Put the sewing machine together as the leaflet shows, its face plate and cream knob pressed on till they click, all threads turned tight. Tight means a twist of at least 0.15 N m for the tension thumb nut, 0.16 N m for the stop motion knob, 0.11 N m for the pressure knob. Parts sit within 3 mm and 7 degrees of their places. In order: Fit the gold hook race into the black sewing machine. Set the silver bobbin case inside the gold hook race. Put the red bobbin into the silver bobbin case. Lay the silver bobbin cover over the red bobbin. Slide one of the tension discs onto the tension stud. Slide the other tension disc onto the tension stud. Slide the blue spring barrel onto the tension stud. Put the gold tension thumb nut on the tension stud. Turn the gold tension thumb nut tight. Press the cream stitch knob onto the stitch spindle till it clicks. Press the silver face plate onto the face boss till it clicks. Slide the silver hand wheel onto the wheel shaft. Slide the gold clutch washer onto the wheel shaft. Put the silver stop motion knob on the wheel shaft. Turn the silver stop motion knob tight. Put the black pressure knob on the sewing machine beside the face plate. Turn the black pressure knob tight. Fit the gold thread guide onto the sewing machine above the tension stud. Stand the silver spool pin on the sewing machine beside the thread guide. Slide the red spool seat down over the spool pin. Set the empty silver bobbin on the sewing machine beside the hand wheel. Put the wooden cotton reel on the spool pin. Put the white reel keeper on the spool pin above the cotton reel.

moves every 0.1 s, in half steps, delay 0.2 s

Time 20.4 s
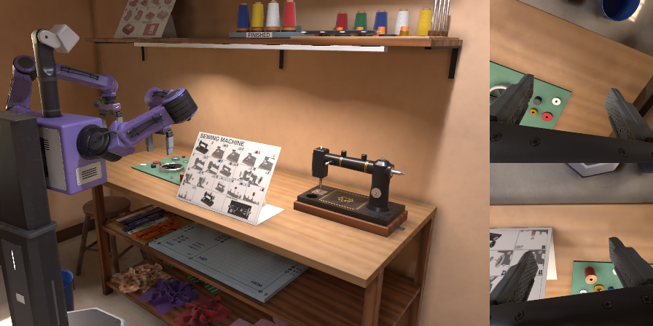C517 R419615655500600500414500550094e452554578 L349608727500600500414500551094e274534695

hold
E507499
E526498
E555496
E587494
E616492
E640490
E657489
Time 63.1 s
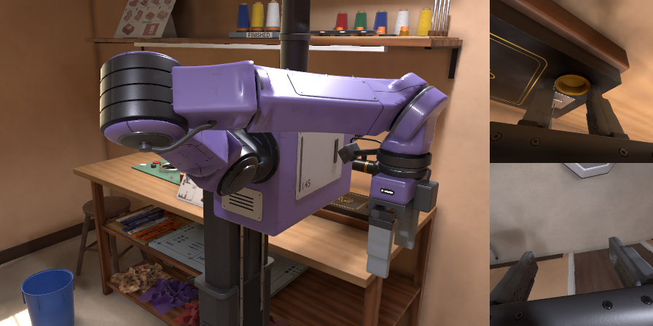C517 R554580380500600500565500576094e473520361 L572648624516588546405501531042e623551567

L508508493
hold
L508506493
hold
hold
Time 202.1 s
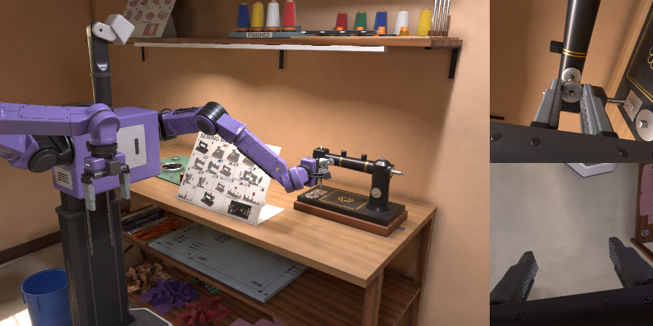C517 R413608503500600500564500577094e331549483 L579613607565500576500600501027e477566586

L507498508
L507500508
L507500508
L507500508
L505500509
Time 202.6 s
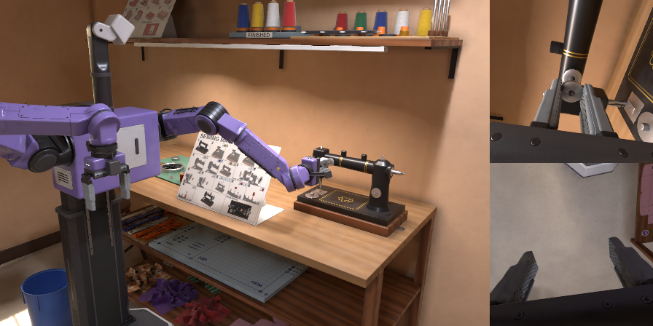C517 R413608503500600500564500577094e331549483 L580613609565500576500600500027e477566587

L507500510
L509500512
L509500512
L510498510
L509500512
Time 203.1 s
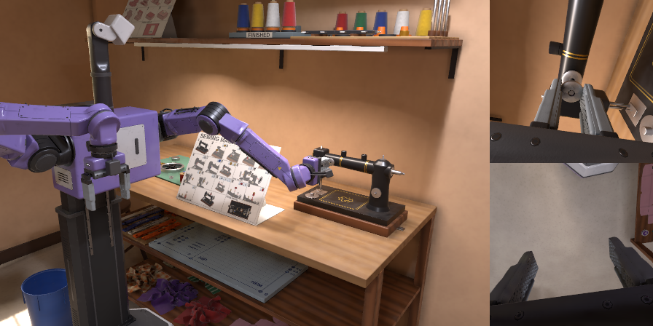C517 R413608503500600500564500577094e331549483 L582613611565500576500600500027e478567588

L510500513
L510500513
L510500513
L510500513
L509500512
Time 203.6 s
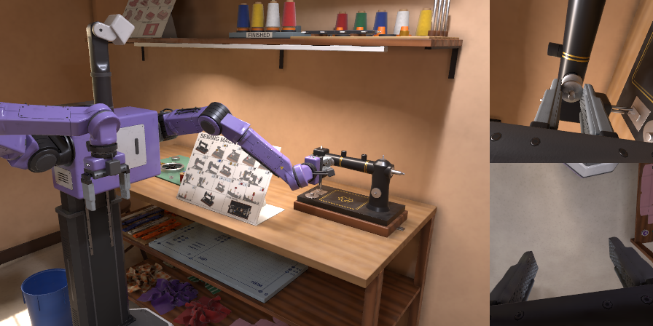C517 R413608503500600500564500577094e331549483 L583613613565500576500600500027e480567589

L510498510
L510498510
hold
L504500505
hold
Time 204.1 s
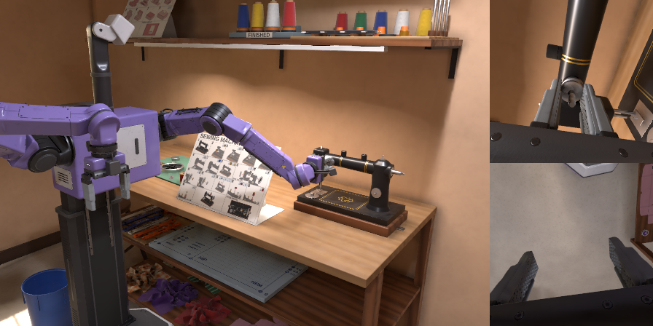C517 R413608503500600500564500577094e331549483 L585613615565500576500600500027e481568590

L500500503
hold
hold
L500500503500500500515
hold
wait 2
